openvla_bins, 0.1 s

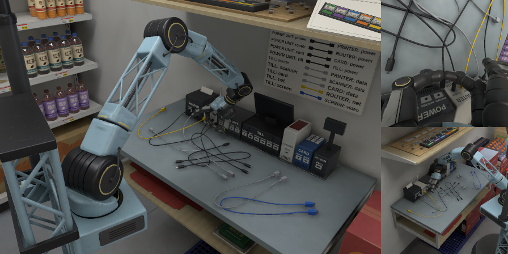R 100 -6 1627, -43 64 64, -67 -70 25, 0, tips 0 -13 158, 30 95 176, 0 7 160, -30 95 176. Base. Camera 851, 2 -87 -49

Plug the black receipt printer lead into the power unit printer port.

130 130 131 128 128 130 0 128 129 127 128 128 128 128 127 126 128 128 128 128 128 128
